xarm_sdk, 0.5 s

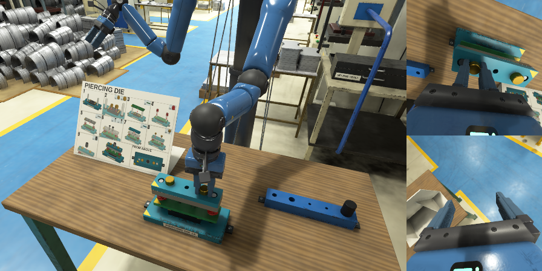R 403 -530 353, 70 -16 -69, -23 -97 0, 94. L 600 324 149, 0 0 -100, 46 -89 0, 25. Base. Camera 960 608 650, -63 -52 -57, -65 76 3
right.set_servo_cartesian([402.9, -530.2, 352.9, -179.8, -46.0, -13.1])
right.set_gripper_position(850)
left.set_servo_cartesian([600.3, 323.5, 149.0, 180.0, 0.0, 27.4])
left.set_gripper_position(223)
base.move(0.0, 0.0, 0.0)

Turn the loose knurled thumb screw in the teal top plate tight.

right.set_servo_cartesian([403.3, -529.7, 353.0, -179.9, -46.0, -13.1])
left.set_servo_cartesian([599.8, 324.7, 147.7, 180.0, 0.0, 23.3])
left.set_gripper_position(0)
